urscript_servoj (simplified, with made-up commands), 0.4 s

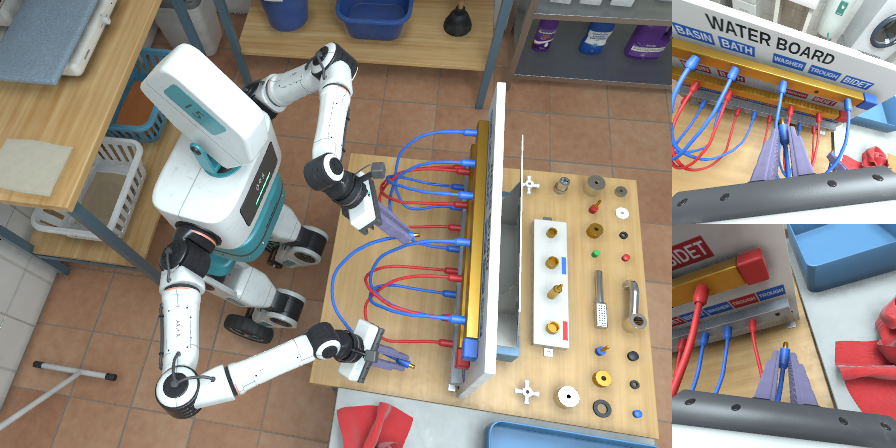R joints 115 64 -117 110 -105 48 -113, 586 -281 894, 62 17 -76, -12 -95 -30, 16. L joints 132 2 -94 79 -87 88 -73, 524 -53 1122, 63 2 -77, 40 -87 30, 16. Torso joints 250. Base. Camera 607 -512 2159, -20 38 -90, 95 31 -8
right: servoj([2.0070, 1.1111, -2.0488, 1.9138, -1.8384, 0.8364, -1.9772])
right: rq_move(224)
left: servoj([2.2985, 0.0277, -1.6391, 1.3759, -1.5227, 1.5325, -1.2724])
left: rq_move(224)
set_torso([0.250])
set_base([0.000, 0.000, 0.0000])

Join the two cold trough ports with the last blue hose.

right: servoj([1.9035, 1.0325, -2.0296, 1.6328, -1.4493, 0.6409, -2.5698])
right: rq_move(255)
left: servoj([2.1456, -0.0682, -1.6605, 1.1216, -1.6333, 1.2947, -1.5915])
left: rq_move(254)
set_base([0.000, 0.000, -0.0002])
